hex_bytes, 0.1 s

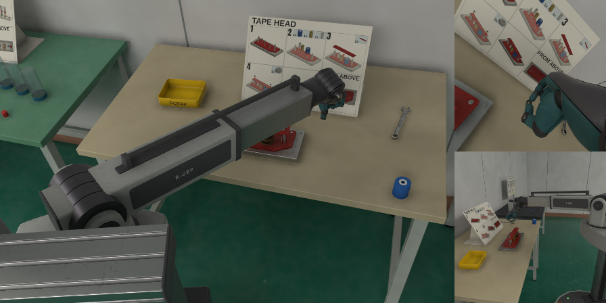R 220 962 1082, -2 100 -2, 34 2 94, 0, tips 18 37 104, 19 58 104, 7 32 69, -8 29 65, -17 31 56. Base. Camera 1058, -7 71 70, 100 10 0

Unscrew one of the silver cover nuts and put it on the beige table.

7F380D8C17EB80F9DDFFF800800800800800800800800800800800800800800800800800800
